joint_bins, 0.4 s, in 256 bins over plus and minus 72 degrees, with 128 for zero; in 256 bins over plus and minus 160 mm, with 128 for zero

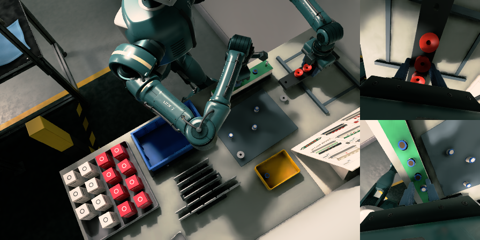R joints 90 23 -82 117 94 -97 49, 341 -35 110, 0 0 -100, 71 -71 0, 29. L joints 89 23 -91 64 89 -88 96, 582 149 53, 0 0 -100, 82 -57 0, 48. Torso joints 354. Base. Camera 479 -546 1028, -26 28 -92, 89 43 -13

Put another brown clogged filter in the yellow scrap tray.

125 126 125 125 123 130 124 68 128 128 128 128 128 128 128 88 128 128 128 128
